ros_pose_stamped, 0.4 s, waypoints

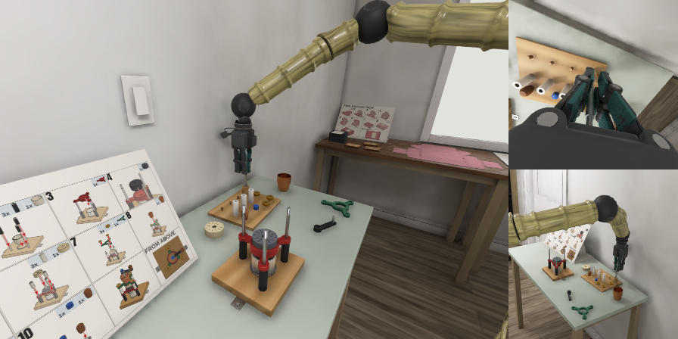R 814 -586 115, 0 1 -100, -47 -88 -1, 10. Base. Camera 769 244 423, 0 -94 -35, -100 -1 3
pose: {position: {x: 0.8142, y: -0.5860, z: 0.1148}, orientation: {x: -0.970, y: 0.245, z: 0.001, w: 0.003}}
gripper: {position: 0.0101}
base: {forward: 0.0000, left: 0.0000, turn_left: 0.000}

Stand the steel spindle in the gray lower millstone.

pose: {position: {x: 0.8149, y: -0.5858, z: 0.1349}, orientation: {x: -0.970, y: 0.245, z: 0.001, w: 0.004}}
gripper: {position: 0.0063}
